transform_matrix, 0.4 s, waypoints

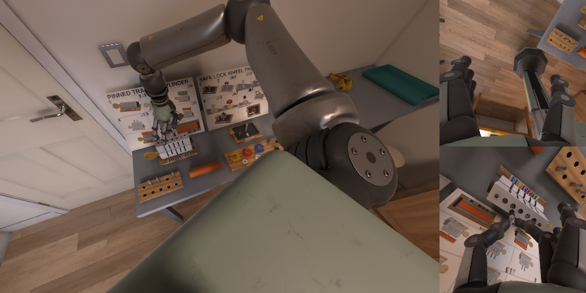R 581 -175 186, 0 1 -100, -34 94 1, 5, tips 0 -13 144, 23 78 145, 0 10 146, -23 80 144. L 454 322 430, 0 0 -100, 0 -100 0, 126, tips 0 76 145, 23 -74 147, 0 -74 147, -23 -74 147. Base. Head -41 56. Camera 109 -46 688, 42 -37 -83, -66 -75 0
right matrix: -0.940 -0.341 0.002 0.581 -0.341 0.940 0.008 -0.175 -0.005 0.007 -1.000 0.186; gripper: 0.005; thumb: 0.000 -0.013 0.144; index: 0.023 0.078 0.145; middle: 0.000 0.010 0.146; ring: -0.023 0.080 0.144
left matrix: 1.000 0.000 -0.002 0.454 0.000 -1.000 0.001 0.322 -0.002 -0.001 -1.000 0.430; gripper: 0.126; thumb: 0.000 0.076 0.145; index: 0.023 -0.074 0.147; middle: 0.000 -0.074 0.147; ring: -0.023 -0.074 0.147
base: 0.000 0.000 0.000
head: -0.722 0.972

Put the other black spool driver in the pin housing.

right matrix: -0.940 -0.341 0.004 0.577 -0.341 0.940 0.007 -0.175 -0.006 0.006 -1.000 0.182; gripper: 0.000; thumb: 0.000 -0.004 0.140; middle: 0.000 -0.004 0.139; ring: -0.023 0.079 0.145
left matrix: 1.000 0.000 -0.003 0.454 0.000 -1.000 0.001 0.322 -0.003 -0.001 -1.000 0.430
